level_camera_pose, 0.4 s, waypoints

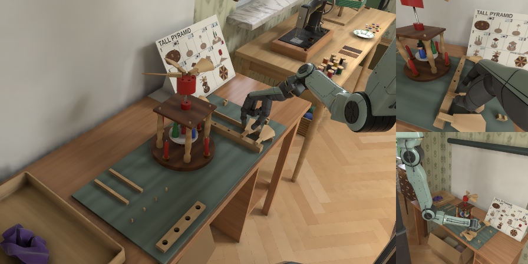R 248 742 999, -29 87 -39, -77 3 64, 9, tips 20 36 148, 21 76 150, 8 52 89, -13 49 79. Base. Camera 821, 5 62 78, 100 -8 0
R562685500471587461423503564009t500500500i500500500m500500500r500500500 B500500500

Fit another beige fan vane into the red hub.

R560691498470587459423504564008i500498500
